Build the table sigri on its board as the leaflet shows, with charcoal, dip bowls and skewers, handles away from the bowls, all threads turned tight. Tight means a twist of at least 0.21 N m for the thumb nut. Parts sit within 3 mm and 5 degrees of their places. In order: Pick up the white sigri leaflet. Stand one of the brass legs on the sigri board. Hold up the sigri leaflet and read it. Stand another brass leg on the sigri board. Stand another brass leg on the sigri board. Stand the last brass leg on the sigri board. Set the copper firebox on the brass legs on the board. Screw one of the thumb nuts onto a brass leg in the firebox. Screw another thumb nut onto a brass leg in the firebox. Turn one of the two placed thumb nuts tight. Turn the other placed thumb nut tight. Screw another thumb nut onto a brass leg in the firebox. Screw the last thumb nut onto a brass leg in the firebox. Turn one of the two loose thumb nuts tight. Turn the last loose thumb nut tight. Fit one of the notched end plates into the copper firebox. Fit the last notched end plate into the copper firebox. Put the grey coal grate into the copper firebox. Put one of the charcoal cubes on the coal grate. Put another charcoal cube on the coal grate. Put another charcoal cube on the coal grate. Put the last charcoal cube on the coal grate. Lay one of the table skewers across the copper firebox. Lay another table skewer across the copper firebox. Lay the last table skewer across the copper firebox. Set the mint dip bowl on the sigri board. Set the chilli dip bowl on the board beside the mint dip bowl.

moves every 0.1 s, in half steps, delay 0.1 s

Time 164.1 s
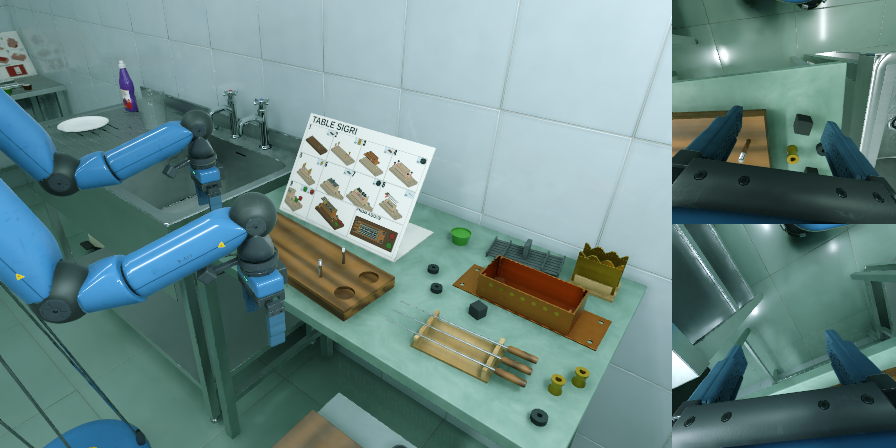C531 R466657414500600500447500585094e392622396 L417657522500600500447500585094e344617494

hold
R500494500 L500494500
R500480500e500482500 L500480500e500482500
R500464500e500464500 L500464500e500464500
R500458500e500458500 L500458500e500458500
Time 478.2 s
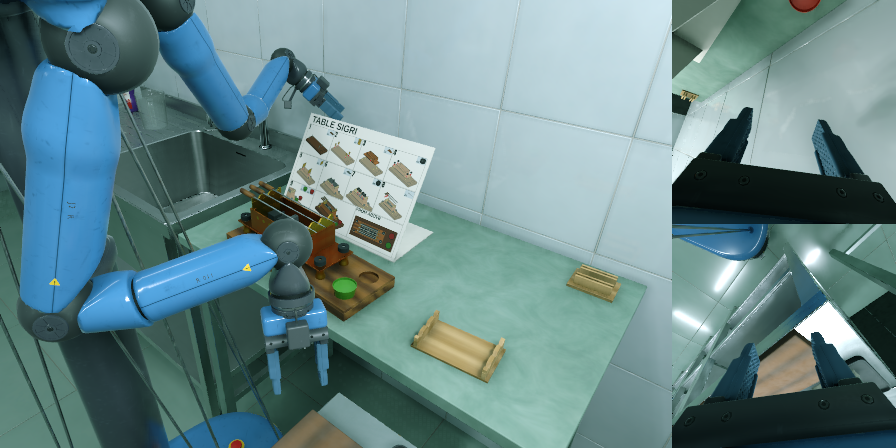C531 R485655378506596474597500524063e405610374 L503624609572569496505500600072e436601538

L494606501502492509500
L494608499500492508500
L494606499500492508500
L494594501500494508500
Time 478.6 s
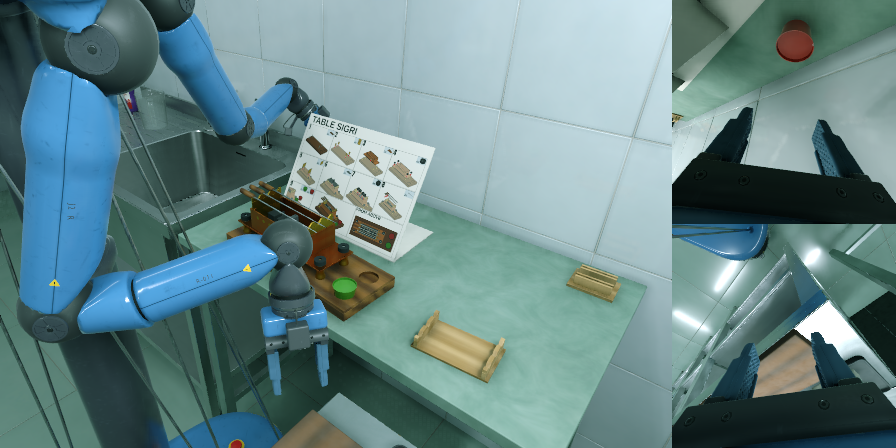C531 R485655378506596474597500524063e405610374 L501647610567574500500500600072e436603535

L496574501501496506500
L498540500
L499512498
hold
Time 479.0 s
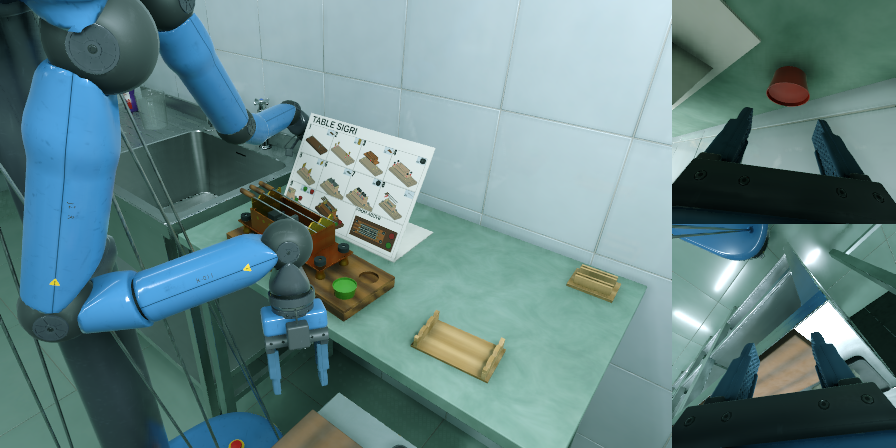C531 R485655378506596474597500524063e405610374 L501664610565576502497500600072e437602535

hold
hold
hold
L500522502
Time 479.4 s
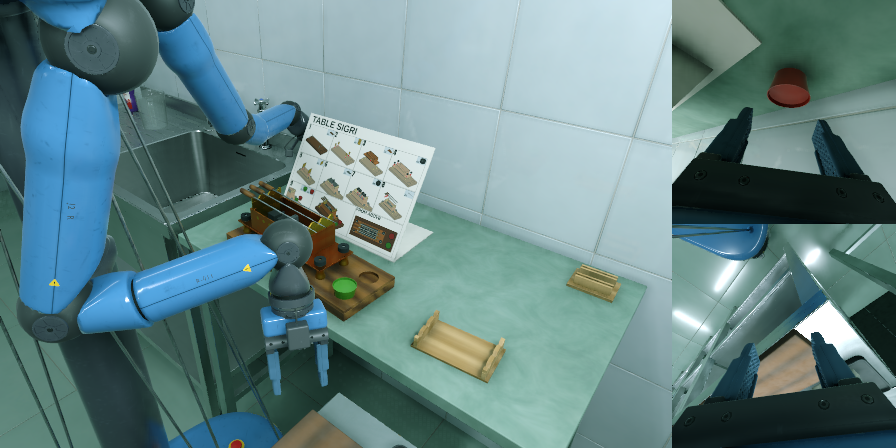C531 R485655378506596474597500524063e405610374 L500664610564577502497500600072e436602535

L500542502
L500546500500498500500
L500540500500498500477
L500524500
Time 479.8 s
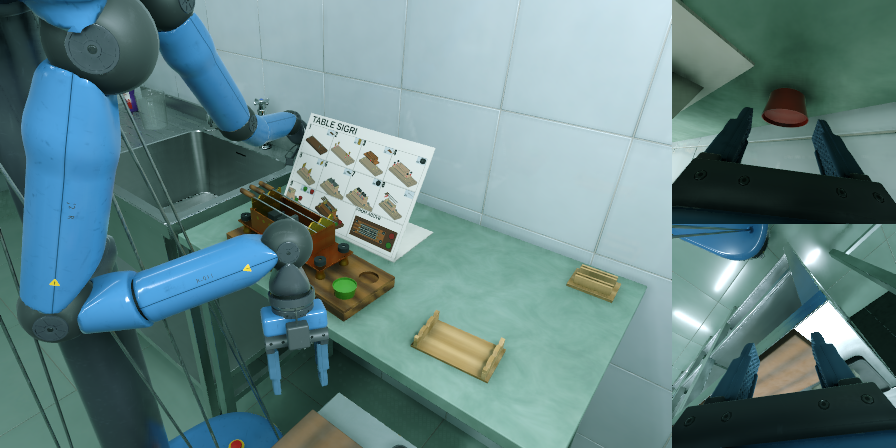C531 R485655378506596474597500524063e405610374 L500672610564576502496500600072e437601537

L500508500
hold
hold
hold
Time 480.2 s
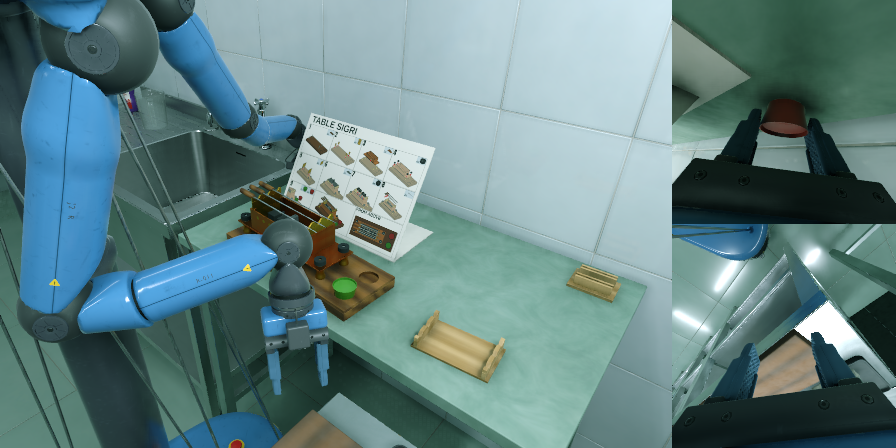C531 R485655378506596474597500524063e405610374 L500674610564577502496500600053e438600539

hold
L500500500500500500496
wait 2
L500466500
L500430500
L499408498
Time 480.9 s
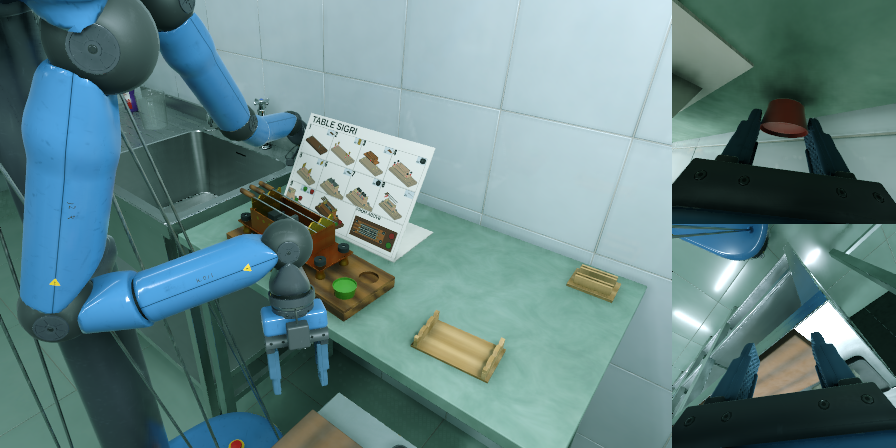C531 R485655378506596474597500524063e405610374 L501669610564577503496500600053e437601537

L500396498
L500392498
L500392500
L500394500
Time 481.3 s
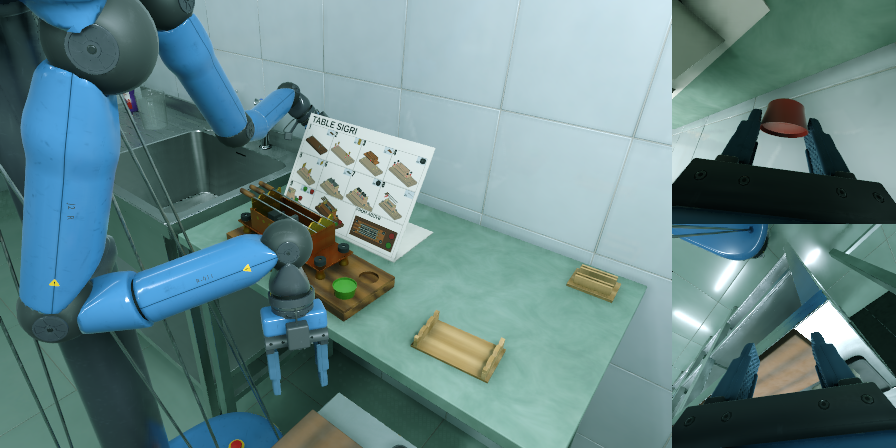C531 R485655378506596474597500524063e405610374 L500646610564577503496500600053e436604533

L502392499
L502392492500498500500
L502394484500492500500
L503404464500482500500
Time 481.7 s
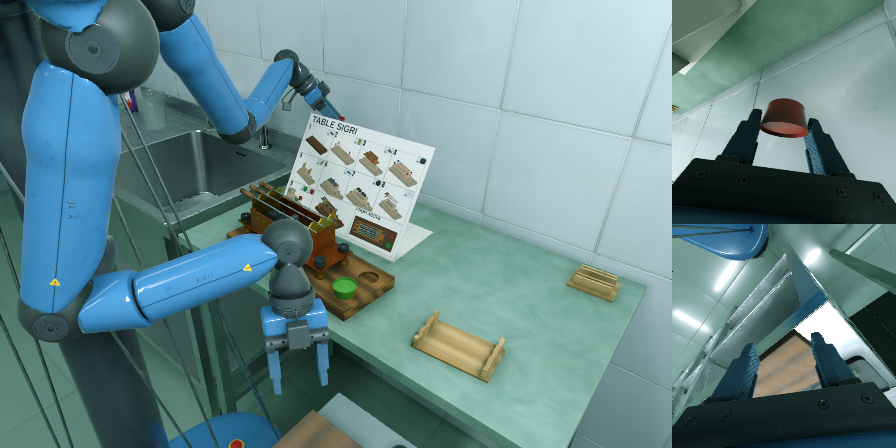C531 R485655378506596474597500524063e405610374 L501623609564577504494499600053e437602535

L505416446500472502500
L505436435500466502500
L504454431500464502500
L505466427500464502500
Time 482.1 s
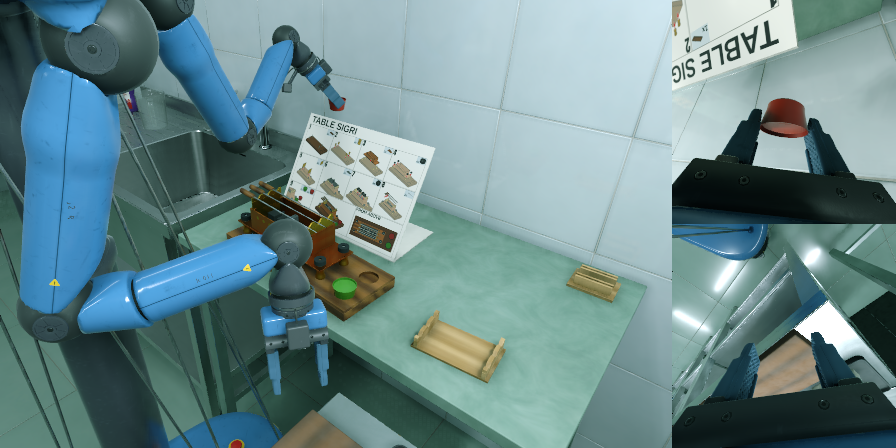C531 R485655378506596474597500524063e405610374 L501606597560578519472499596053e438606529

L506472423500466502500
L507482413500470502500
L510492401500478502500
L513504396
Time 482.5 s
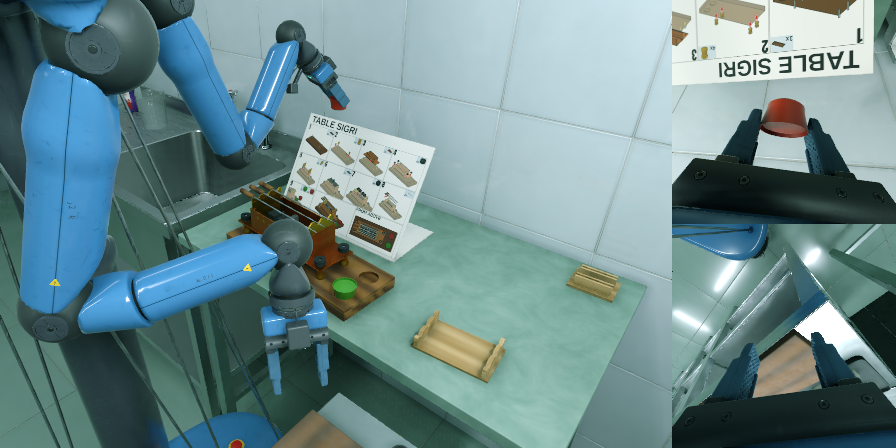C531 R485655378506596474597500524063e405610374 L503601579552579533449498586053e439611516

L515518395500504502500
L517532397500516500500
L518540399498524500500
L518544399499528498500
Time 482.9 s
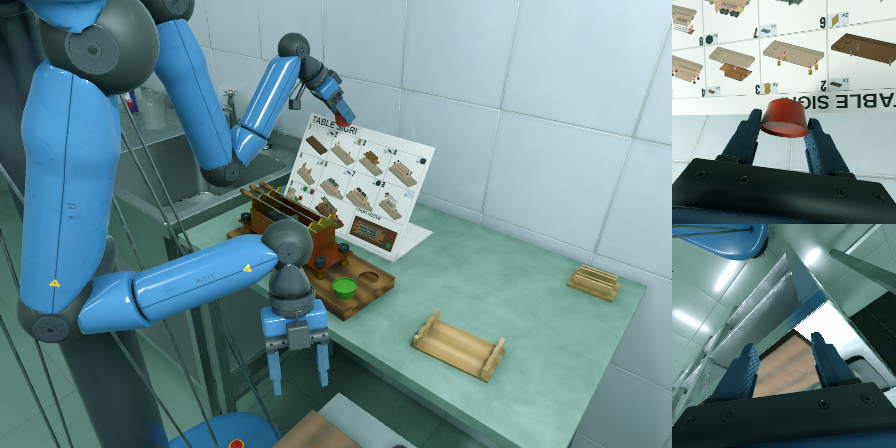C531 R485655378506596474597500524063e405610374 L506606556553579531453497588053e433615501

L518544399499528498500
L518544399499528498500
L520544400500530500500
L518544399500530500500
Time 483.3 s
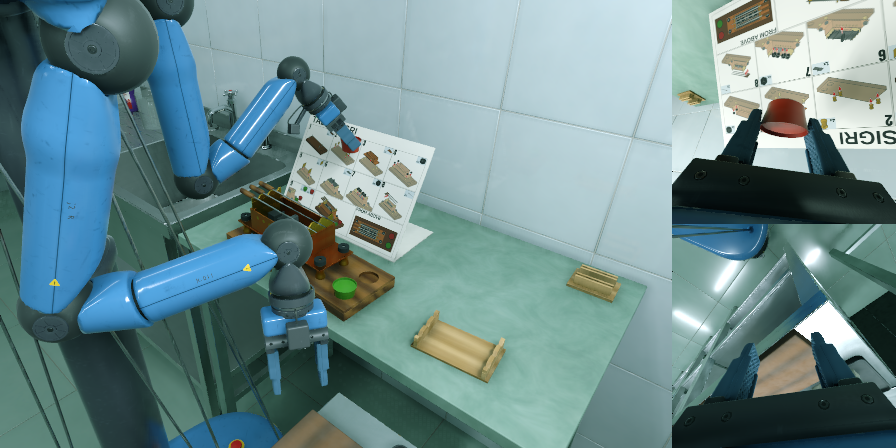C531 R485655378506596474597500524063e405610374 L510616533559579518473498596053e422617490

L518544399499528498500
L518546401499524498500
L518548401499520498500
L515552405
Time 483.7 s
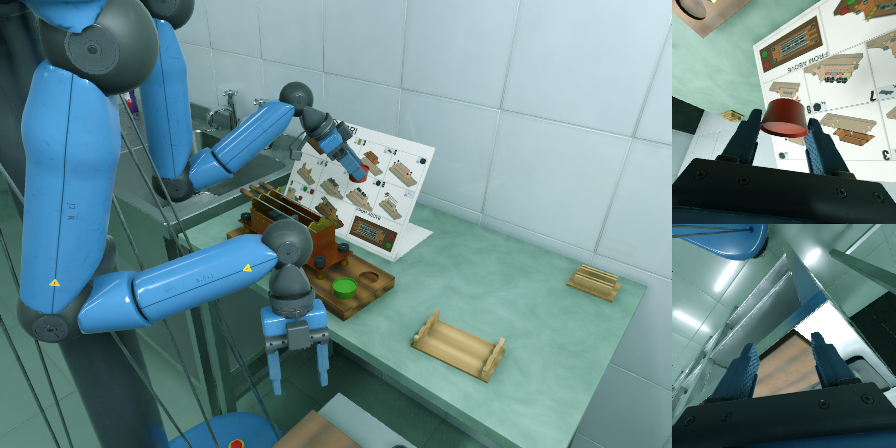C531 R485655378506596474597500524063e405610374 L514626511562578507492498600053e411616486

L514554409499500498500
L513558413499486498500
L514560419498474500500
L512560427498468500500
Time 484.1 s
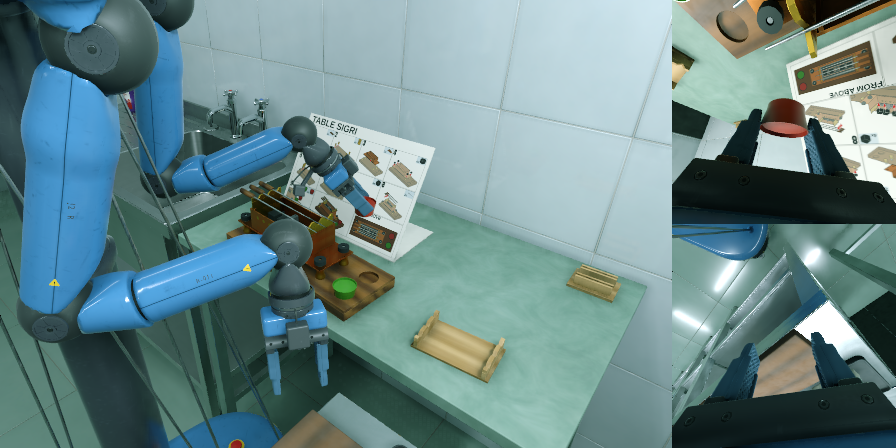C531 R485655378506596474597500524063e405610374 L517639491562577510486499599053e404615489

L510558434499466498500
L507560438499464498500
L506562442499464498500
L505564454498474500500
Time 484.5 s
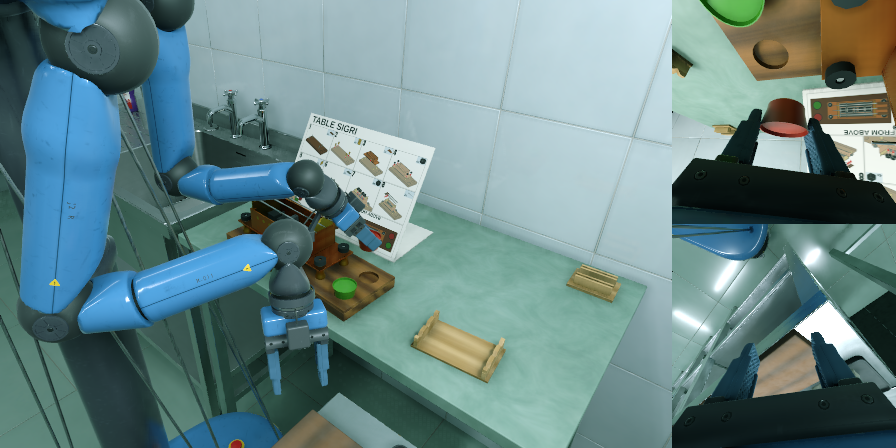C531 R485655378506596474597500524063e405610374 L519652477559577526460499592053e410616492

L502562467498484500500
L499538485498492500500
hold
hold
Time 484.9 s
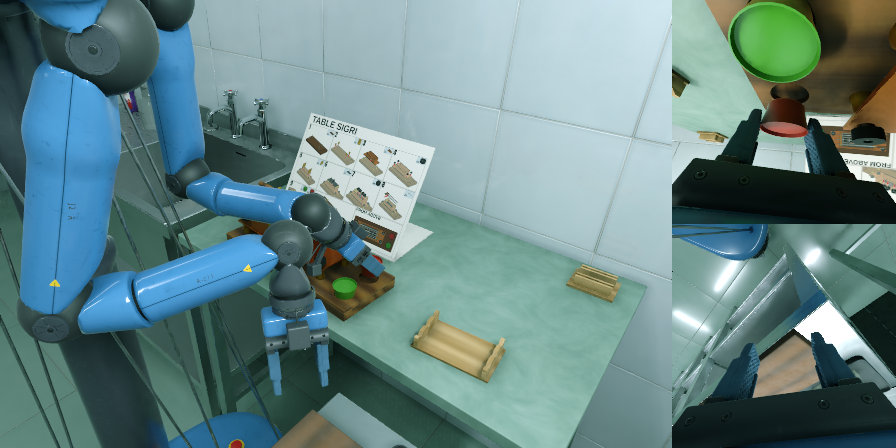C531 R485655378506596474597500524063e405610374 L520663471556576532450500587053e417617490

hold
hold
hold
L499512498502498500500
L495524497
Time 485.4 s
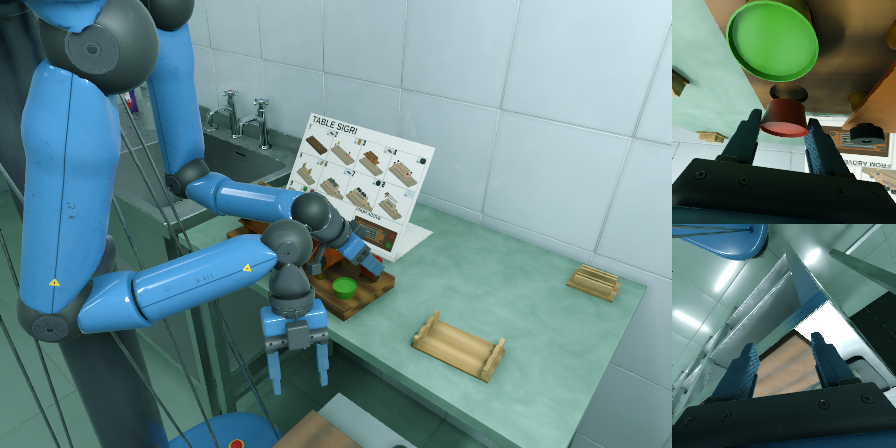C531 R485655378506596474597500524063e405610374 L520663471556577532450500587053e417617490

L495524497502500499500
L496522499500502498511
L500512500
hold
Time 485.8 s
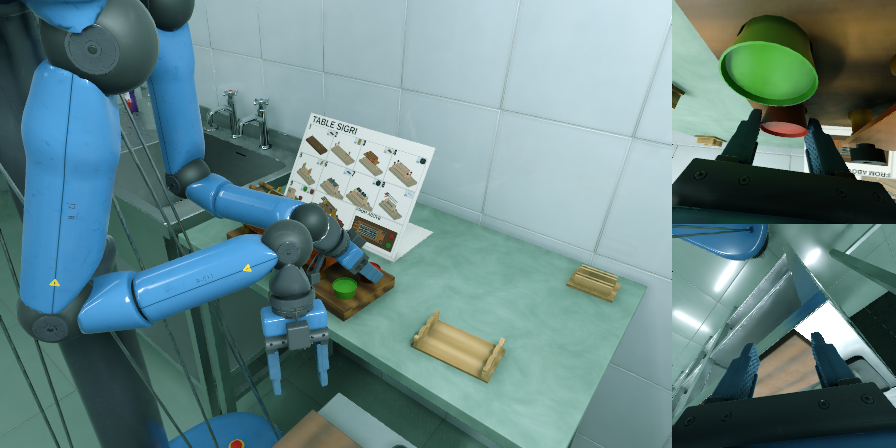C531 R485655378506596474597500524063e405610374 L519668471556576533450499587053e417617491

hold
hold
hold
hold
hold
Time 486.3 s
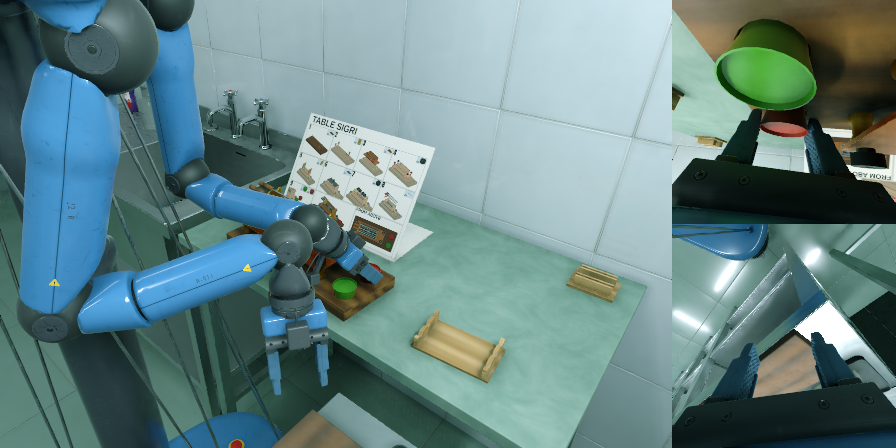C531 R485655378506596474597500524063e405610374 L519668471556576533450500587054e417617491

hold
hold
L500474500
L500448498
L499432485500500502500
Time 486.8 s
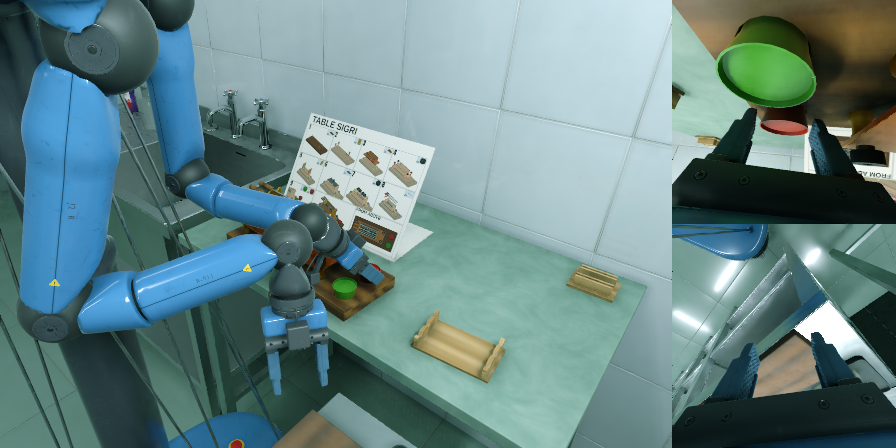C531 R485655378506596474597500524063e405610374 L519666471556576533450500587064e416617491

L501422471500502502500
L502420459500504502500
L503424455500506502500
L502436459
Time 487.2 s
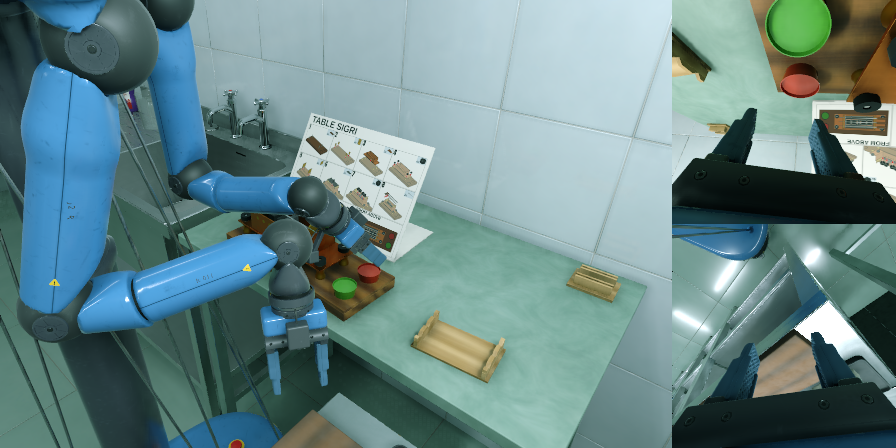C531 R485655378506596474597500524063e405610374 L519650465556577531452500588064e420617489

L500450467500504502500
L500472482
L501490494500500500500
hold
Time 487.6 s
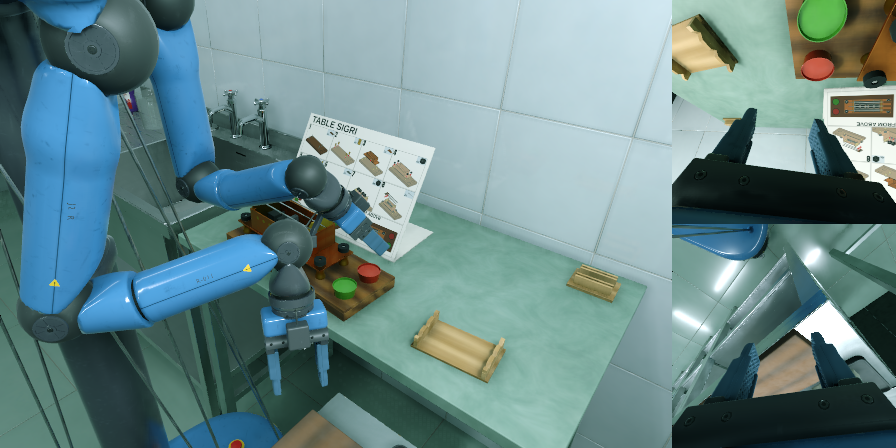C531 R485655378506596474597500524063e405610374 L519639458556577529455499589064e424617485

hold
hold
hold
hold
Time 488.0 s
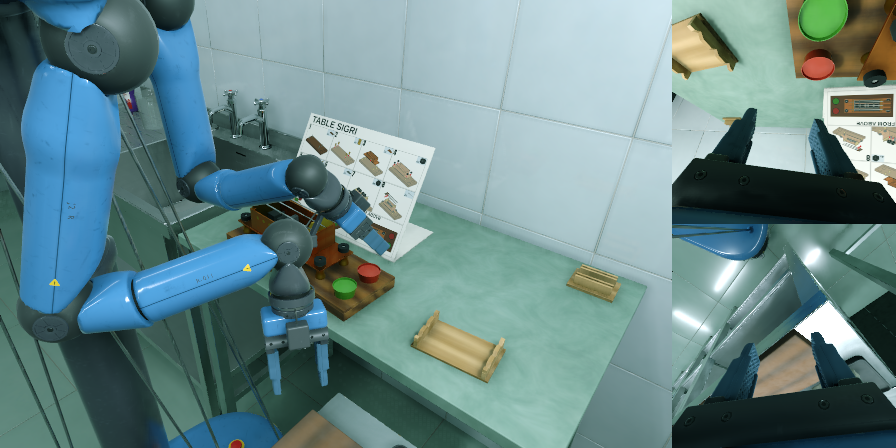C531 R485655378506596474597500524063e405610374 L519639458556577529454499589064e425617485

hold
hold
hold
hold
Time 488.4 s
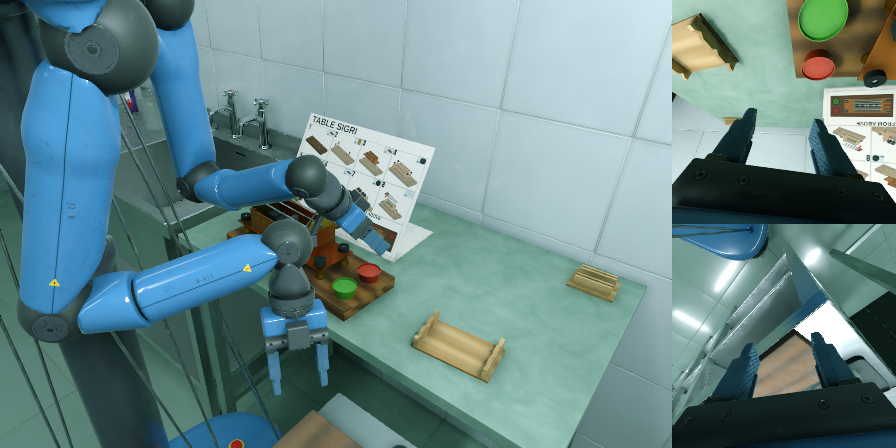C531 R485655378506596474597500524063e405610374 L519639458556577529454499589064e425617485

done
